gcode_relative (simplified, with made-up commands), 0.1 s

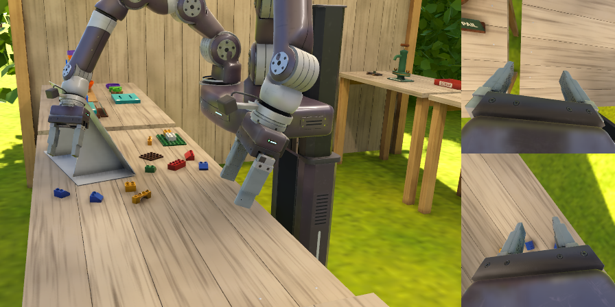R 538 -75 162, 24 47 -85, 89 -46 0, 56. L 262 496 243, 37 -13 -92, -10 -99 10, 94. Base. Camera 551 1234 543, -34 -90 -29, -94 34 3

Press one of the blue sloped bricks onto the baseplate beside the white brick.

T1 G91 G1 X6.5 Y-13.9 Z-5.6 A-3.5 B2.4 C-3.1 S56.3
